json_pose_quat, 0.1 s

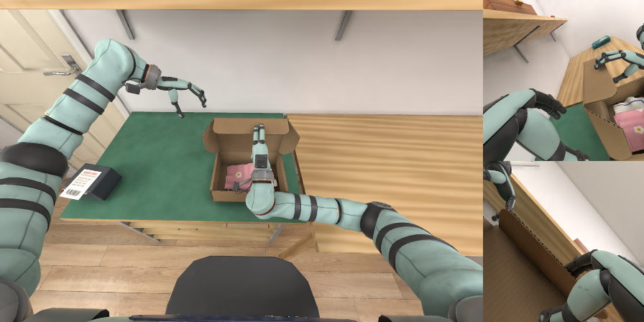R 500 -41 227, 98 -1 -19, 19 -1 98, 53, tips 13 8 104, 17 73 105, 3 74 106. L 567 165 282, -14 -30 -94, -45 87 -21, 63, tips 12 -2 105, 18 -77 105, 3 -78 105. Base. Camera 131 2 592, 60 1 -80, 2 -100 0
{"right": {"position": [0.500, -0.041, 0.227], "rotation": [0.451, 0.549, 0.542, 0.449], "gripper": 0.053, "thumb": [0.013, 0.008, 0.104], "index": [0.017, 0.073, 0.105], "middle": [0.003, 0.074, 0.106]}, "left": {"position": [0.567, 0.165, 0.282], "rotation": [0.101, 0.221, -0.961, 0.134], "gripper": 0.063, "thumb": [0.012, -0.002, 0.105], "index": [0.018, -0.077, 0.105], "middle": [0.003, -0.078, 0.105]}, "base": [0.000, 0.000, 0.000]}

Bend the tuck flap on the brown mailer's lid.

{"right": {"position": [0.466, -0.042, 0.221], "rotation": [0.419, 0.577, 0.567, 0.413], "gripper": 0.045, "index": [0.017, 0.061, 0.105], "middle": [0.004, 0.070, 0.105]}, "left": {"thumb": [0.012, -0.003, 0.105]}}
